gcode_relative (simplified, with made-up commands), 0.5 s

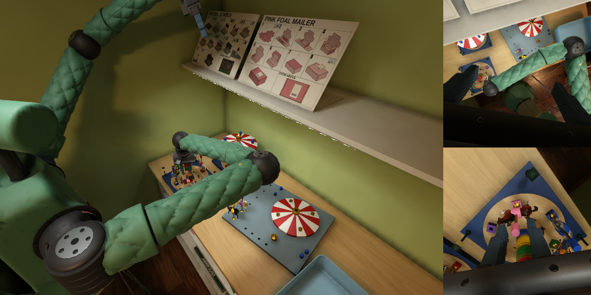R 647 94 154, 1 0 -100, -73 68 -1, 30. L 740 -28 831, 12 -33 -94, -71 -69 15, 110. Base. Camera 88 -685 968, 60 55 -58, 66 -75 -4

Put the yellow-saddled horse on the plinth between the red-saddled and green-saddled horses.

T1 G91 G1 X-0.3 Y-47.1 Z72.1 A-0.1 B0.0 C-11.1 S29.6
T2 G91 G1 X-0.3 Y1.2 Z0.2
